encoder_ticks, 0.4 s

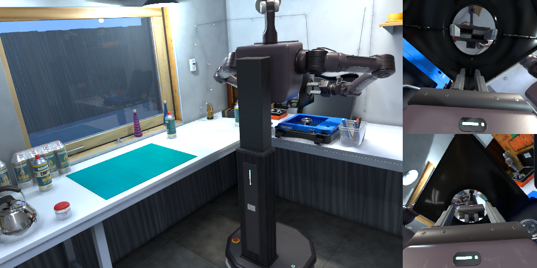R joints 79 52 -113 96 20 46 120, 502 -22 305, 2 100 -1, 71 -2 -71, 73. L joints 62 54 -101 99 9 46 103, 440 9 243, -3 -100 1, -71 2 71, 22. Torso joints 815. Base. Camera -1325 -769 678, 70 65 -31, 66 -75 -9
2948,2641,763,3139,2278,2566,3416,73,2750,2660,896,3176,2145,2575,3225,22,815,0,0,2048

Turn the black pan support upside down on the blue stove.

2993,2635,738,3148,2227,2541,3402,79,2769,2734,877,3170,2149,2649,3229,22,815,0,0,2048
